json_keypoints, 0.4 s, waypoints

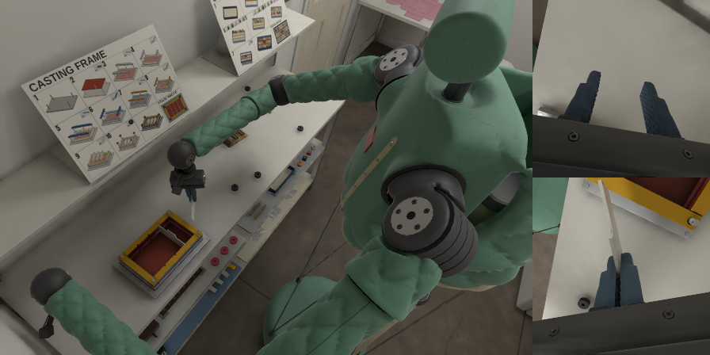R 641 -86 959, -15 6 -99, 97 19 -14, 2. L 845 362 935, -1 0 -100, 98 -19 -1, 46. Base. Camera 389 625 2027, 1 -63 -78, -98 -15 12
{"right": {"points": [658.7, -93.7, 1077.2, 630.0, -88.5, 960.3, 651.6, -84.3, 957.3]}, "left": {"points": [845.4, 361.3, 1055.2, 876.9, 355.4, 935.0, 812.3, 367.7, 935.4]}, "base": [0.0, 0.0, 0.000]}

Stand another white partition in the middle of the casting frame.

{"right": {"points": [716.5, 6.8, 1068.0, 685.4, 10.8, 951.8, 699.2, 25.5, 950.3]}, "left": {"points": [845.3, 361.7, 1055.2, 876.9, 355.7, 935.0, 812.3, 367.9, 935.4]}}
